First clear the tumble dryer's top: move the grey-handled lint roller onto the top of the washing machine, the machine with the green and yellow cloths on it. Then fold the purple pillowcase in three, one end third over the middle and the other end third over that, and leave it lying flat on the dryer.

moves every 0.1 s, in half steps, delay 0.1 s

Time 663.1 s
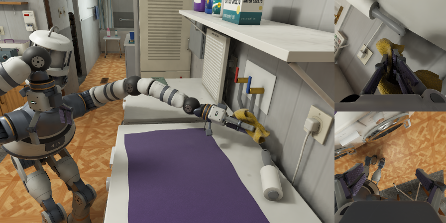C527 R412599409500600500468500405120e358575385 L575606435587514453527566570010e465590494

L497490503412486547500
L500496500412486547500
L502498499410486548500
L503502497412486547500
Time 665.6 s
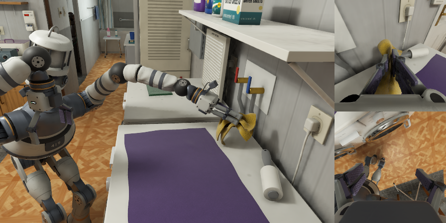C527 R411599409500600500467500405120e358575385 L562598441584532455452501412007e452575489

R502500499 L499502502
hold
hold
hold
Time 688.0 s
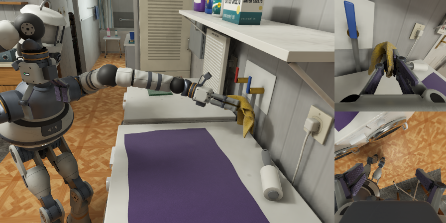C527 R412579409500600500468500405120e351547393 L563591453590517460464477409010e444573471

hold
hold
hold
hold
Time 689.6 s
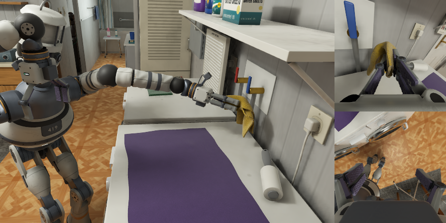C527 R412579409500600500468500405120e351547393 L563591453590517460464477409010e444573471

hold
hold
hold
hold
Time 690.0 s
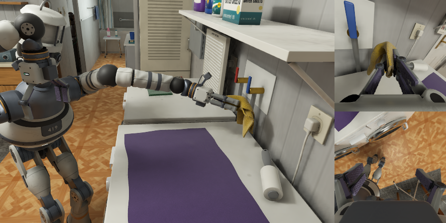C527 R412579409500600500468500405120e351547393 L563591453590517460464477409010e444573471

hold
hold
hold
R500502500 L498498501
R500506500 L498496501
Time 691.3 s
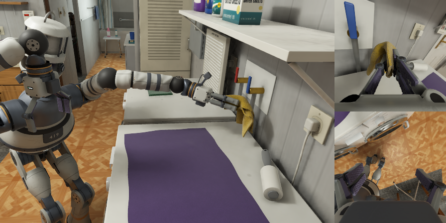C527 R412590408500600500467500405120e354560389 L562591453590517460464477409010e443576472

R498532501e507542489 Le498516507
R498528501e505536490 L500500500e499516504
R500522500e504528493 Le499512504
R500516500500500500500e503520495 L502502499
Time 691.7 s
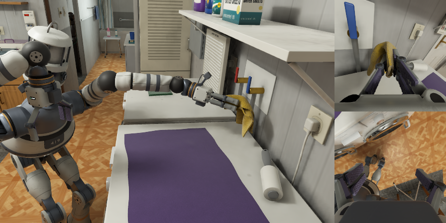C527 R412597408500600500468500405120e355569387 L562591453590517460464477409010e443580473

hold
L500502500
hold
R500502500500500500500
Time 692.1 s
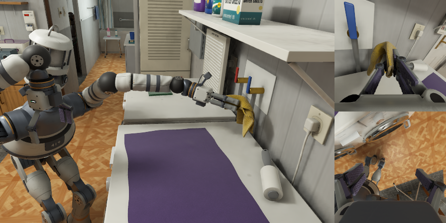C527 R412598408500600500468500405120e355571386 L563591453590516460464477409010e443581474

hold
hold
hold
hold
L506526498498498501500
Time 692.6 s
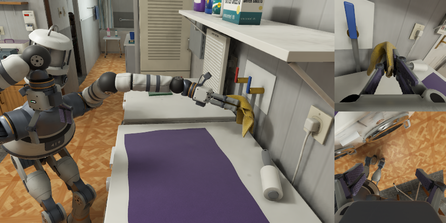C527 R412599408500600500468500405120e355571386 L563591453590517460464477409010e443581474

L515548495496500499500
L528552488
L537542483
L540536480
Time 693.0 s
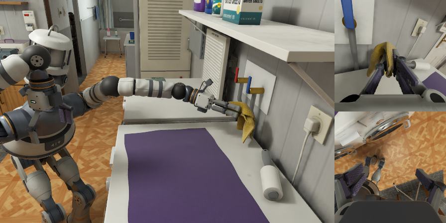C527 R412599408500600500468500405120e355571386 L565598451590516459464476410010e446585473

L540532480
L541530477
L539530478
L538530480
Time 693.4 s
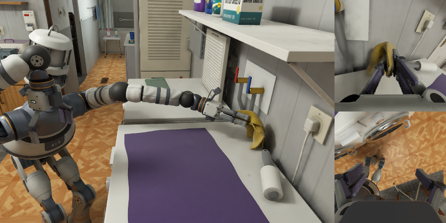C527 R412599408500600500468500405120e355571386 L574605447590516459464476410010e455592476

L536530481
L536528481e551554537
L533524484e550564543
Re500500500 L522514489e536550535
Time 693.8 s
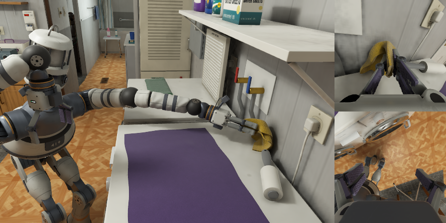C527 R412599408500600500468500405120e355571386 L581611443590516460464476410010e464601483

L510502497e514522519
Le503500503
hold
hold
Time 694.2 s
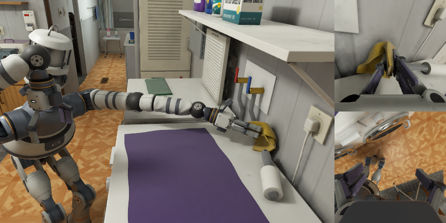C527 R412599409500600500468500405120e355571386 L584613442590515459464476410010e468607488

hold
hold
hold
L494500487500500500500
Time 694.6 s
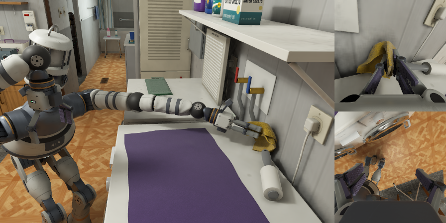C527 R412599409500600500468500405120e355571386 L584613442590515459464476410010e468607488

L489500476500502500500
L485500471498504501500
L486500473498504501500
L485500471500504500500
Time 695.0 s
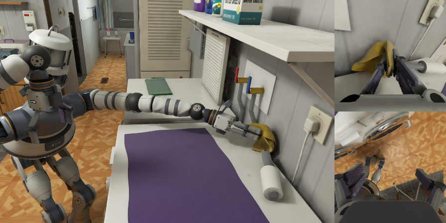C527 R412599408500600500468500405120e355571386 L582613437589515457462476411010e468607486

L485500471501504502500
L485500471501504502500
L485500471498506501500
L483500472498506501500
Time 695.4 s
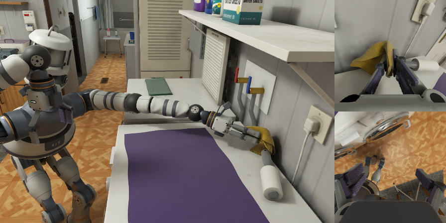C527 R412599409500600500468500405120e355571386 L579613431588516455459476412010e466607484

L486500473500506500500
L483500472500506500500
L486500473
L490500482
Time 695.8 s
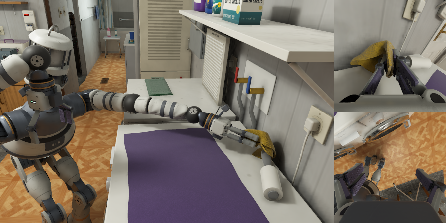C527 R412599409500600500468500405120e355571386 L576613426586516451456476414010e465607482

L496500493500502500500
hold
hold
hold
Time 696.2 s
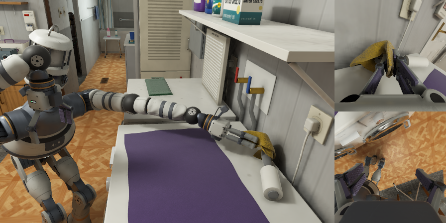C527 R412599408500600500468500405120e355571386 L575613424586516451455476414010e464606481

hold
L499506498
L496514495501502502500
L494518493501504504500
L494518493
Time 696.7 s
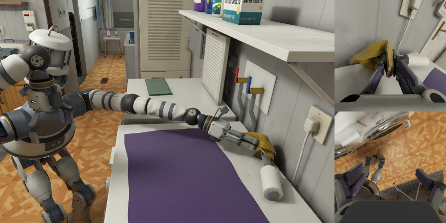C527 R412599408500600500468500405120e355571386 L574615424585517450455476414010e464606481

L491516492501502504500
L491516492502502506500e492506488
L490516495504502507500e492502488
L491518497504502507500
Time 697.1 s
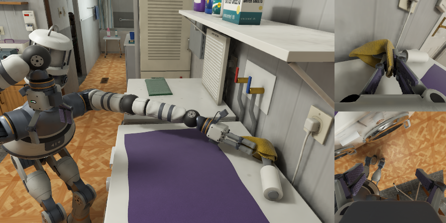C527 R412599408500600500468500405120e355571386 L573618422584520450454476414010e463606479

L490516495504502507500
L489514497502502508500
hold
L498504499
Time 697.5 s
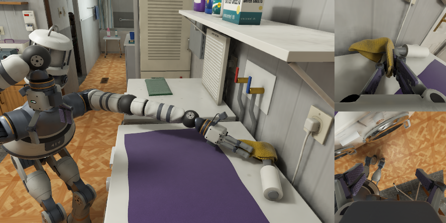C527 R412599408500600500468500405120e355571386 L571622422583525450455476414010e461606477

hold
hold
hold
L496500499501502502500
L491502498503502503500
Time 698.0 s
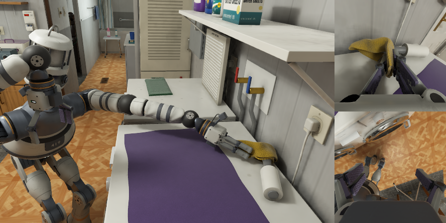C527 R412599408500600500468500405120e355571386 L570622422582526450455476414010e461605477

L489504497
L489506499501500504500
L489504499502502506500
L489502499
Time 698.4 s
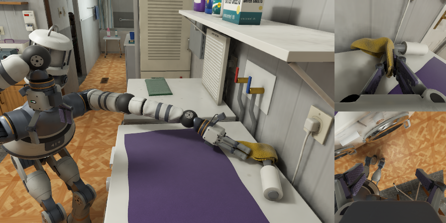C527 R412599408500600500468500405120e355571386 L569623422582528450455477414010e459603475

L489502499503502503500
L489504499
L489504499501500504500
L487502500501502504500
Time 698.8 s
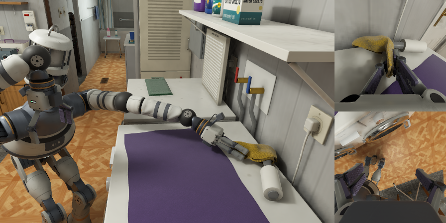C527 R412599408500600500468500405120e355571386 L566623421581531450455477414010e457601474

L487502500501502504500
L489502499
L489502499501502502500
L489502499503502503500
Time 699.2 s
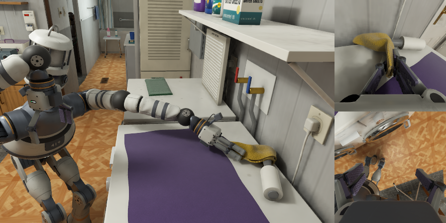C527 R412599409500600500468500405120e355571386 L564624421580533449455477414010e455599473

hold
hold
hold
L499500511498504501500
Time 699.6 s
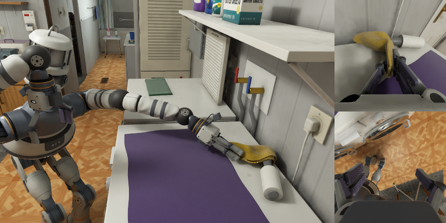C527 R412599408500600500468500405120e355571386 L563624421579534449455477414010e453598472

L498498521499506502500
L498494528497510503500
L496494530497510505500e501484510
L501496539497510505500
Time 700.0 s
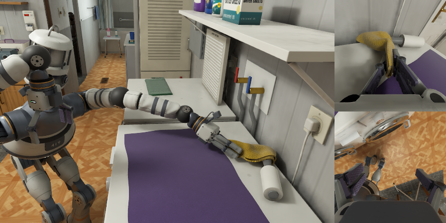C527 R412599408500600500468500405120e355571386 L562623425577535446452476416010e453595473

L508494548499510504500
L522496560499508504500
L533496569501504504500
L537496577501504504500
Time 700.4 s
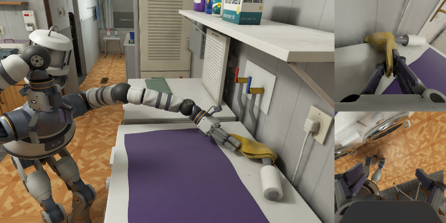C527 R412599409500600500468500405120e355571386 L564622434573537442448474419010e456592478

L535496577
L526498582501508502500e533504547
L513502586503514503500
L501502589503520503500
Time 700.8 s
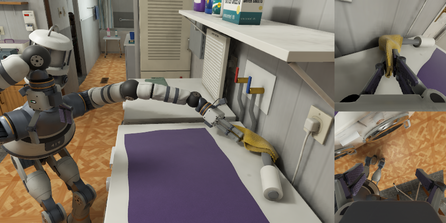C527 R412599409500600500468500405120e355571386 L571622450570539440447474420010e463592487

L492502592501522504500
L486504592501524504500
L479504590501526502500
L472504588502528501500
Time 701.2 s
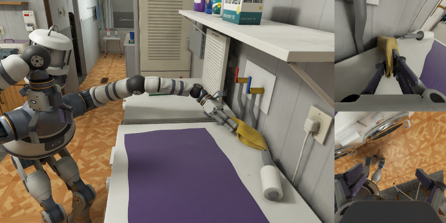C527 R412599408500600500468500405120e355571386 L570622469561541432437474427010e468590500

L465504587502530501500
L466504581502528501500e517514564
L466504575501526502500
L468504568501522502500
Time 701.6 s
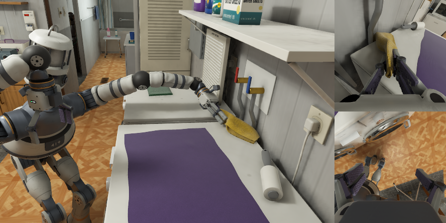C527 R412599409500600500468500405120e355571386 L564623486547543423425474439010e472591513

L471506563501520502500
L471506559502518499500
L473508556502518499500
L473506556500516500500
